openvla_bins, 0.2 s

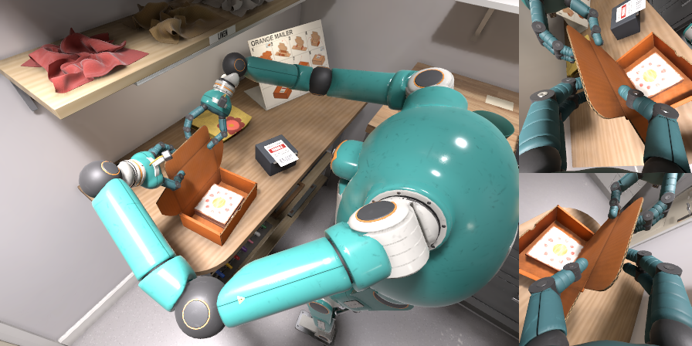R -172 -98 805, -43 90 3, -82 -38 -43, 50, tips 0 -34 145, 12 33 147, -12 33 147. L -223 -22 740, 32 -15 94, 45 89 -1, 39, tips 0 27 144, 12 -29 145, -12 -28 146. Base. Camera 1582, 2 -65 -76

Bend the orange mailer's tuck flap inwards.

126 131 127 136 114 135 98 128 128 128 128 128 128 128 128 128 130 127 132 135 118 140 77 128 127 128 128 130 128 128 129 128 128 128 128
